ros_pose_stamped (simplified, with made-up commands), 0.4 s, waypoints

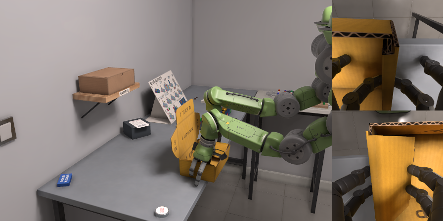R 514 -94 908, 0 1 -100, 3 100 1, 53, tips 18 -30 146, 18 39 147, -18 38 147, -18 -30 147. L 520 117 881, 23 -1 -97, 2 100 0, 106, tips 18 58 147, 18 -64 143, -18 -11 145, -18 10 142. Base. Camera 193 1173 1525, 38 -87 -31, -92 -40 -2
right_pose: {position: {x: 0.5140, y: -0.0942, z: 0.9078}, orientation: {x: -0.016, y: -1.000, z: -0.006, w: 0.002}}
right_gripper: {position: 0.0532}
right_thumb: {thumb_x: 0.0183, thumb_y: -0.0304, thumb_z: 0.1463}
right_index: {index_x: 0.0184, index_y: 0.0388, index_z: 0.1467}
right_middle: {middle_x: -0.0184, middle_y: 0.0383, middle_z: 0.1466}
right_ring: {ring_x: -0.0184, ring_y: -0.0298, ring_z: 0.1466}
left_pose: {position: {x: 0.5203, y: 0.1165, z: 0.8810}, orientation: {x: 0.012, y: 0.993, z: -0.003, w: 0.118}}
left_gripper: {position: 0.1064}
left_thumb: {thumb_x: 0.0180, thumb_y: 0.0580, thumb_z: 0.1468}
left_index: {index_x: 0.0184, index_y: -0.0644, index_z: 0.1434}
left_middle: {middle_x: -0.0184, middle_y: -0.0110, middle_z: 0.1452}
left_ring: {ring_x: -0.0184, ring_y: 0.0097, ring_z: 0.1415}
base: {forward: 0.0000, left: 0.0000, turn_left: 0.000}

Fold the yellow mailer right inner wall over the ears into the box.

right_pose: {position: {x: 0.5145, y: -0.1005, z: 0.8978}, orientation: {x: -0.016, y: -1.000, z: -0.004, w: 0.002}}
right_gripper: {position: 0.0474}
right_thumb: {thumb_x: 0.0183, thumb_y: -0.0240, thumb_z: 0.1463}
right_index: {index_x: 0.0184, index_y: 0.0388, index_z: 0.1470}
right_middle: {middle_x: -0.0184, middle_y: 0.0378, middle_z: 0.1466}
right_ring: {ring_x: -0.0184, ring_y: -0.0220, ring_z: 0.1465}
left_pose: {position: {x: 0.5195, y: 0.1184, z: 0.8830}, orientation: {x: 0.012, y: 0.998, z: -0.002, w: 0.068}}
left_gripper: {position: 0.1052}
left_thumb: {thumb_x: 0.0189, thumb_y: 0.0575, thumb_z: 0.1468}
left_index: {index_x: 0.0184, index_y: -0.0649, index_z: 0.1442}
left_middle: {middle_x: -0.0184, middle_y: -0.0019, middle_z: 0.1416}
left_ring: {ring_x: -0.0184, ring_y: 0.0017, ring_z: 0.1365}
base: {forward: 0.0001, left: 0.0000, turn_left: -0.001}
